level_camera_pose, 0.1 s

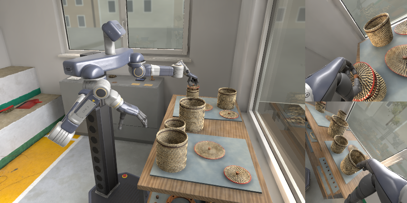R -103 490 869, 3 100 1, 96 -3 28, 96, tips 15 -12 123, 21 106 124, 4 106 125, -13 107 122, -28 104 102. L 366 612 1805, 6 100 1, -98 6 -20, 2, tips 18 -34 106, 19 -58 108, 7 -45 63, -10 -42 56, -22 -42 51. Base. Camera 752, 0 39 92, 100 1 0
R474622467503600501596497528096t500500500i500500500m500500500r500500500l500500500 L591653701506600501402506480002t500500500i500500500m500500500r500500500l500500500 B500500500

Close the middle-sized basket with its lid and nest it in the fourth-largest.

R474623467 L591656701506600501402506480000t501492496i502510494
